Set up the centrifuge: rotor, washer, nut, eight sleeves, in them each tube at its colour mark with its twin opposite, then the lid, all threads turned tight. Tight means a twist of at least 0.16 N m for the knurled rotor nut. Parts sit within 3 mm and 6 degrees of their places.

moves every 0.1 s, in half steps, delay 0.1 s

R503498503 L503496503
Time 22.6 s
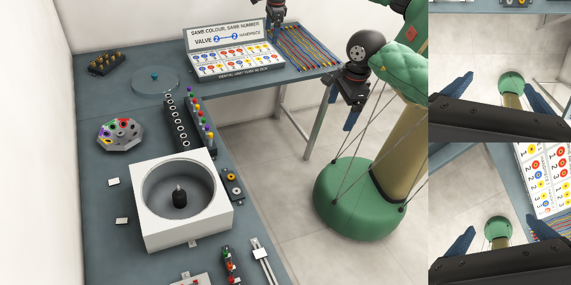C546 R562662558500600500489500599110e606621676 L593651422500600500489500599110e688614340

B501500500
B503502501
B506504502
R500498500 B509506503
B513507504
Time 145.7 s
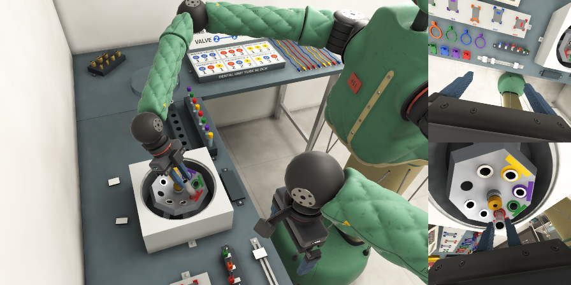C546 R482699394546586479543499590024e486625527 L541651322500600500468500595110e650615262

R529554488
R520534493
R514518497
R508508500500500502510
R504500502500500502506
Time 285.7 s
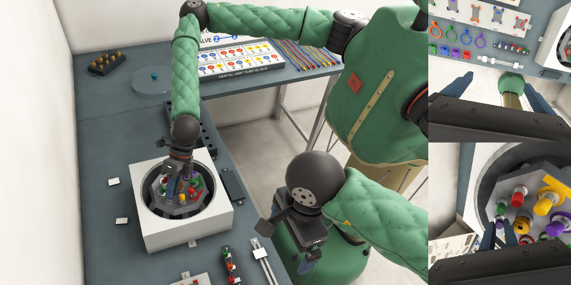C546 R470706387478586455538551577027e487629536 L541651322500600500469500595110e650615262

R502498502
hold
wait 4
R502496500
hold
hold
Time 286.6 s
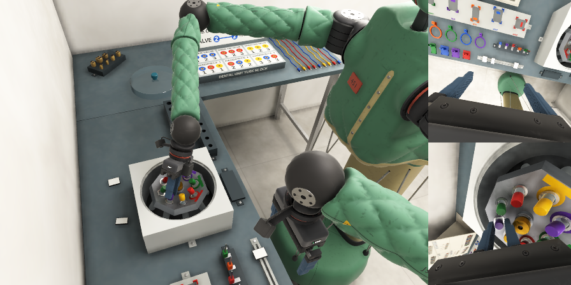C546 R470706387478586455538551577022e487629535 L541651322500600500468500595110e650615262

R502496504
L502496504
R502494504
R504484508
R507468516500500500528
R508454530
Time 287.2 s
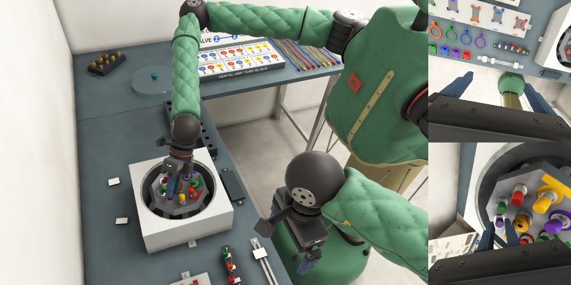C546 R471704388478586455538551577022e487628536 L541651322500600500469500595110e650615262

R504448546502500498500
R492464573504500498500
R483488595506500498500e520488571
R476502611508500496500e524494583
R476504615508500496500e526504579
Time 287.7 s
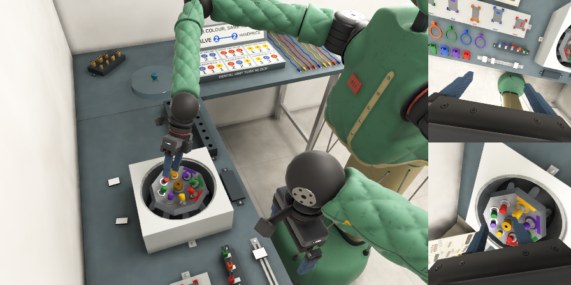C546 R469697405479588457539548579050e490623550 L541651323500600500469500595110e650615262

R476502611508500496500e528504579
R476508613508500496500e532502578
R478506611508500496500e534504574
R476504611508500498500e536506572
R476504611508500498500e538504570
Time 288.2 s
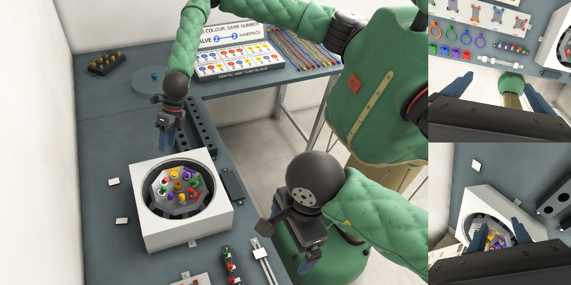C546 R462698434482591463540541582050e499623573 L541651322500600500469500595110e651615262

R478506609508500496500e535502558
R478506607508500496500
R477506605508500496500
R479508599508500496500
R479508597508500498500
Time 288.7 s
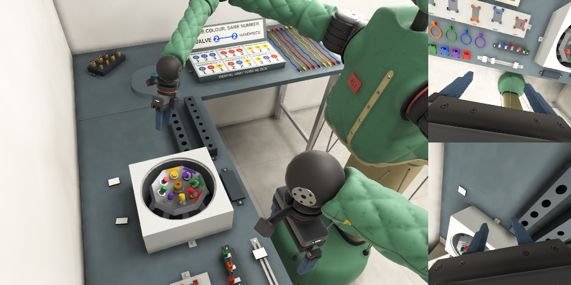C546 R455701464486594470542533585050e513624594 L541651323500600500469500595110e651615262

R481510595508502498500e530502536
R481508593508502496500
R479506593508500496500
R481508591508500498500
R481510593510500497500e523504525
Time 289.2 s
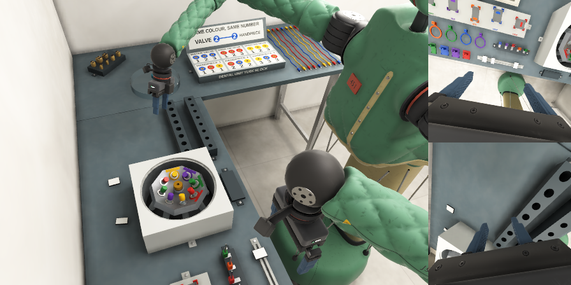C546 R450703486488596476543527586050e521625604 L541651323500600500469500595110e650616262

R481510593508500496500e521502521
R481508593508500496500e521500521
R481508593508500498500
R483506591508500498500
R483510593508500496500
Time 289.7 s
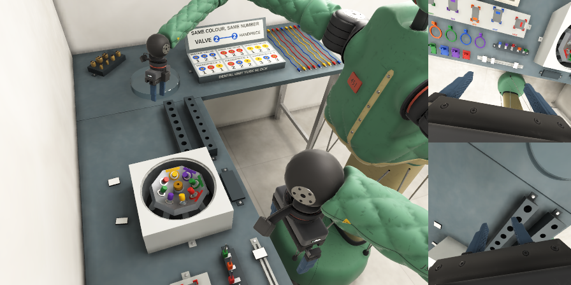C546 R445706510492598482543520588050e530626613 L541651323500600500469500595110e650615262

R481508593508500496500
R481508593510500497500
R481506591510500497500e513498509
R481506591508500498500
R481506593508500498500
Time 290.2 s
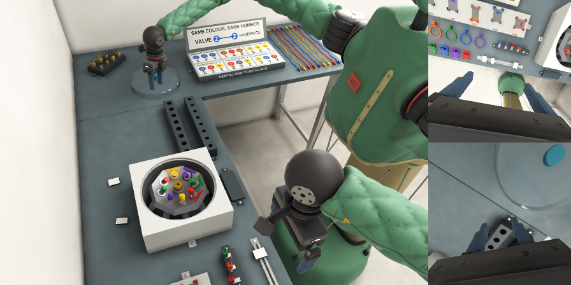C546 R439710537495599490544511589050e538628620 L541651323500600500469500595110e650615262

R483508593508500496500
R481508591508500496500
R481508591508500498500
R483506591508500498500e498498498
R482504585508500498500
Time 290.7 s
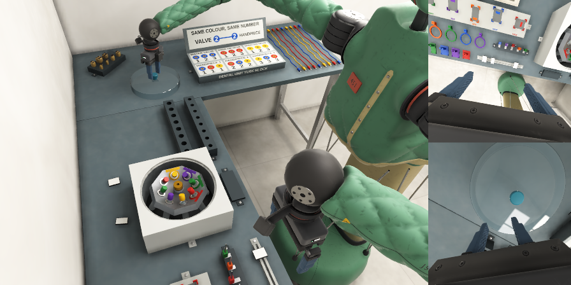C546 R433713561499600496544504590050e543629623 L541651323500600500469500595110e650615262

R487502565508500498500
R494504544
R497498522
hold
hold
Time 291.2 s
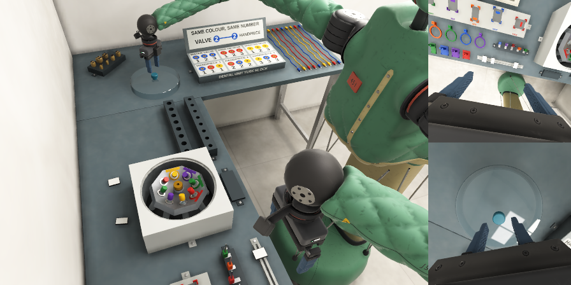C546 R431714572500600500544500590050e544629624 L541651323500600500468500595110e650615262

hold
R502496500
hold
R502496496
hold
hold
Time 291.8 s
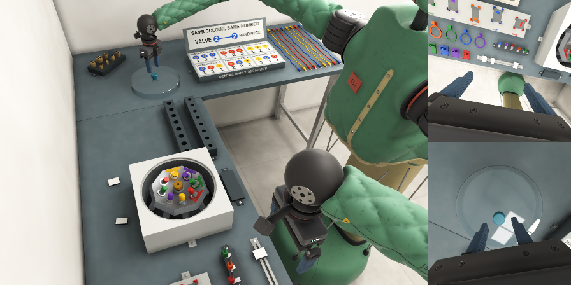C546 R431714571500600500544500590050e544629624 L541651323500600500469500595110e650615262

hold
R504508498
R504520498
R502530498
R502534498
R504534498
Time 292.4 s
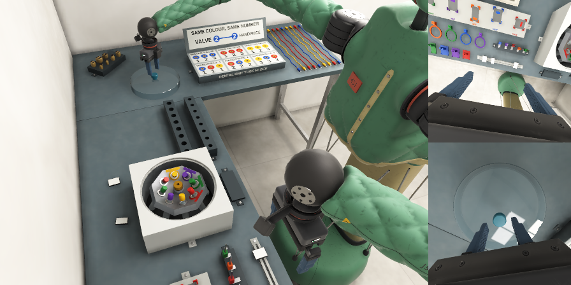C546 R431718571500600500544500590050e543630623 L541651323500600500468500595110e650615262

R504524498
R504512500
R504502500
hold
R504496498500500500460
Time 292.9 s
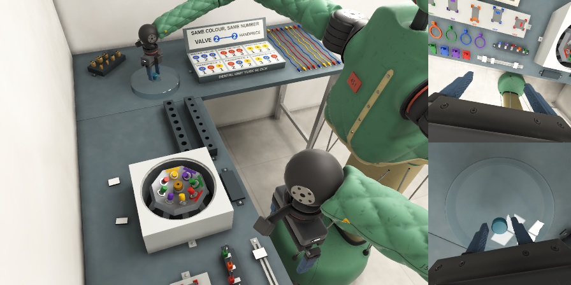C546 R431724571500600500544500590050e542632622 L541651323500600500469500595110e650615262

R502494498500500500460
R502496500502500500460
R502496500502500500466
hold
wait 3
R502482500
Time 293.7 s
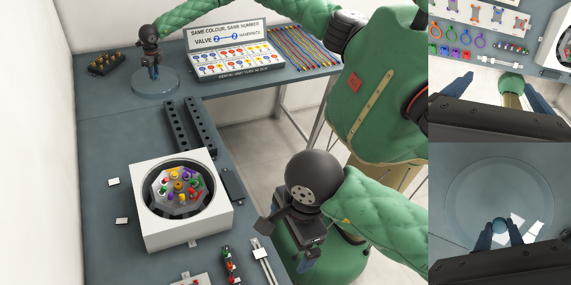C546 R431724571500600500544500590031e542632622 L541651323500600500468500595110e650615262

R502464500
R502434498
R504408496e502480500
R507394484e502476500
R510402467e494478494
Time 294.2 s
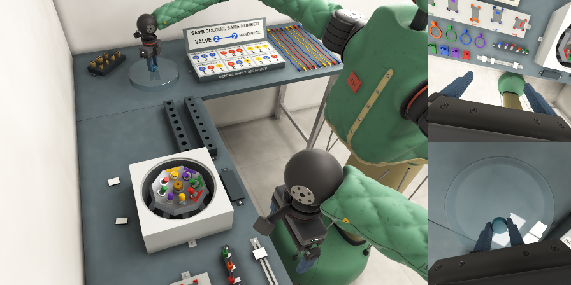C546 R431707570500600500544500590031e544628624 L541651323500600500469500595110e651615262

R517428437500500500500
R523452409
R528474390
R530482390
R530484390e456488466
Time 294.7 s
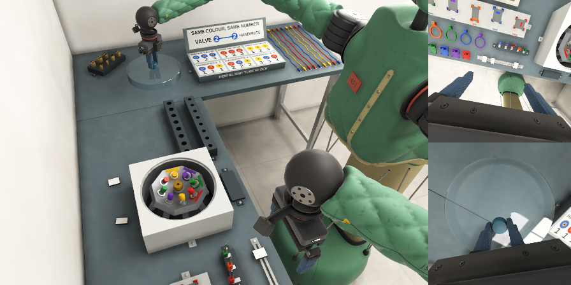C546 R436697550500600501544499590031e541626622 L541651323500600500468500595110e650615262

R532482390e454480462
R532480390
R530482390
R530484390
R530484388e445484449
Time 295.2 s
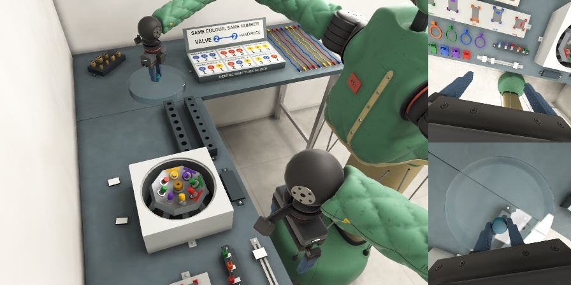C546 R444694522500600501544499590031e532622614 L541651323500600500469500595110e650615262

R530482390e443482443
R528482390e441484437
R530482390e440488433
R530482390e440484427
R530482392e442486425
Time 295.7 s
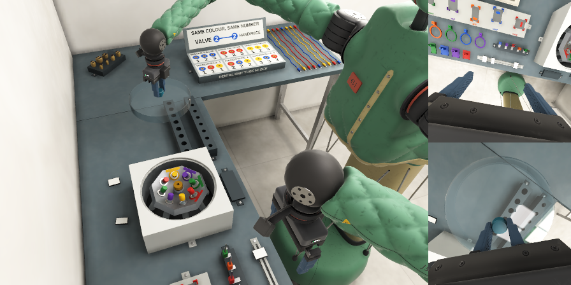C546 R452690490500600501544499590031e516617598 L541651323500600500469500595110e650615262

R530484392e444486423
R530486392e444488417
R529490396e448490419
R527494398e449492415
R527496400e454492416
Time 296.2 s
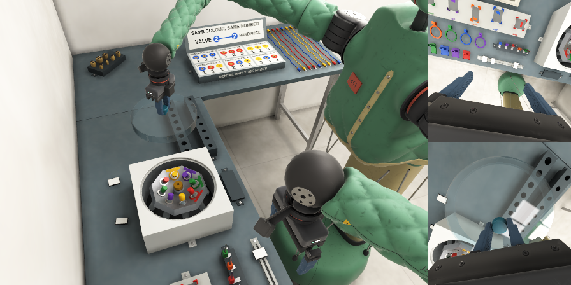C546 R459688461500600501544499590031e504613578 L541651322500600500469500595110e651615262

R527498402e455498412
R529496402e457500408
R527498404e461498410
R527496400e463498404
R527496402e467500404
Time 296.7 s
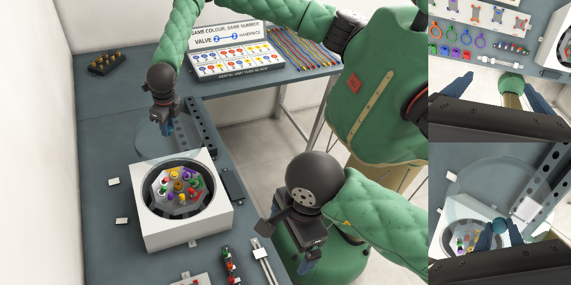C546 R465688435500600501544499590031e494611557 L541651322500600500468500595110e651615262

R529496400e469504399
R527496402e473504399
R527496402e477504399
R527498404e481506397
R525496409e485506401
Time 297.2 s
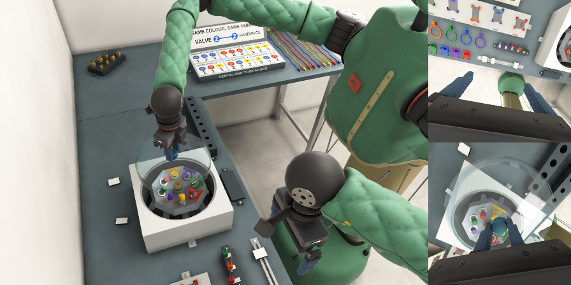C546 R472689408500600501544499590031e488610532 L541651322500600500468500595110e650615262

R520496429
R516496453
R507496482
hold
R500494504
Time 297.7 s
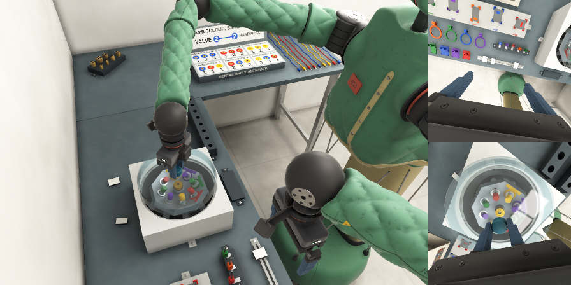C546 R475689397500600500544500590031e487611522 L541651322500600500469500595110e650615262

hold
hold
hold
hold
R502496504
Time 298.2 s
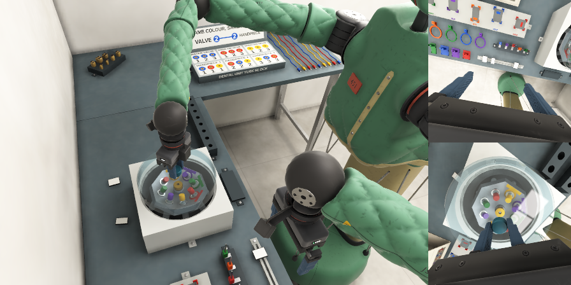C546 R475689397500600500544500590031e487611521 L541651322500600500468500595110e650615262

R502496506
hold
hold
hold
R500506502
R502516502
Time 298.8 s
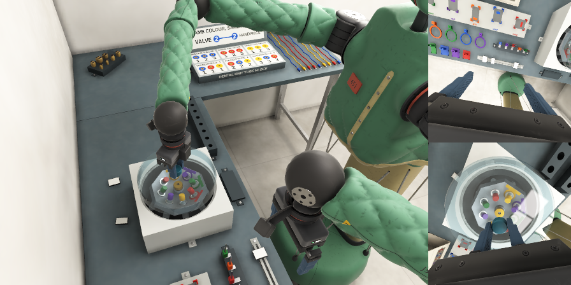C546 R475689397500600500544500590031e487611522 L541651322500600500469500595110e650615262

R502522504
R502520504
R502518504
R502516502
R502514502
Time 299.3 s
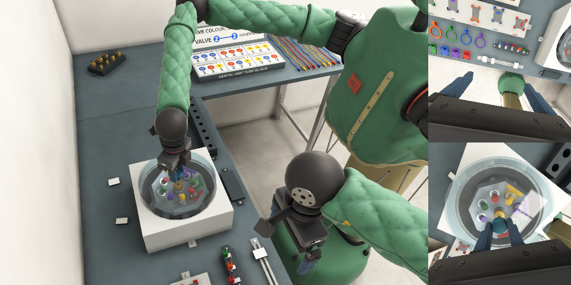C546 R475695397500600500544500590031e486614521 L541651322500600500469500595110e650615262

R500514502500500500515
hold
hold
hold
hold
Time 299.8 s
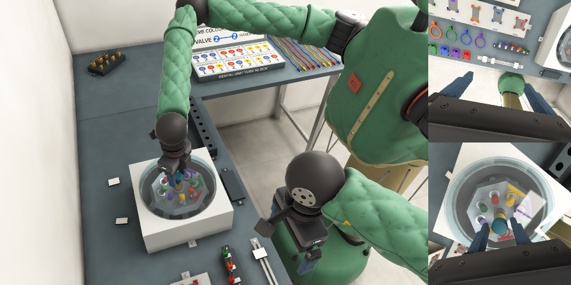C546 R475698397500600501544500590046e486616521 L541651322500600500469500595110e650615262

hold
R502484502
R502466502
R504440504e504474496
R508420506498500500514e506462498
R523408511e506462504
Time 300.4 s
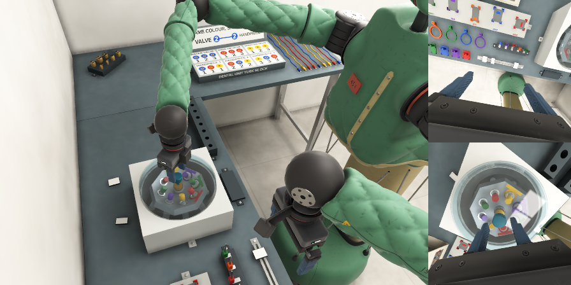C546 R476690397500600500544500590046e486612521 L541651322500600500469500595110e650615262

R541410516e506464508
R559420523
R571428526
R576432528
R571438526
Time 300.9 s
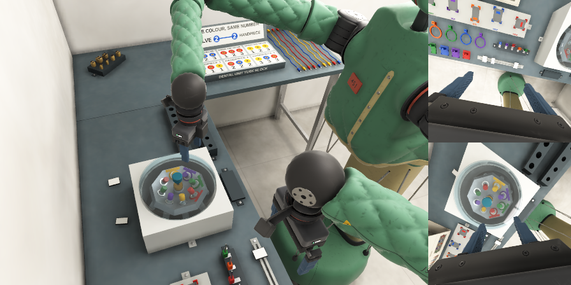C546 R489669402500600500544501590060e489601528 L541651322500600500468500595110e650615262

R555452519
R537470514e504486500
R516484509
hold
hold
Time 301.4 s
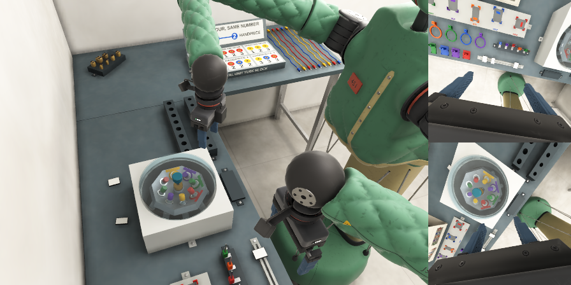C546 R499660405500600500544500590060e491594531 L541651322500600500468500595110e650615262

hold
hold
hold
hold
hold
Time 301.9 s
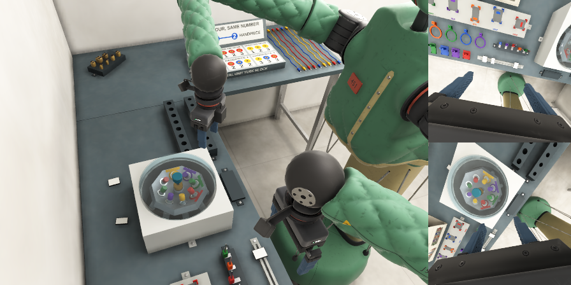C546 R499660405500600500544500590060e491594532 L541651322500600500469500595110e650615262

hold
hold
hold
hold
hold
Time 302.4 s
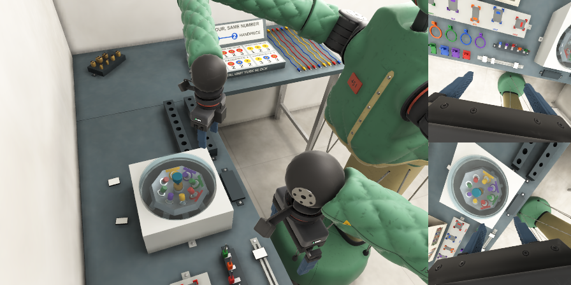C546 R499660405500600500544500590060e491594532 L541651322500600500469500595110e650615262

done
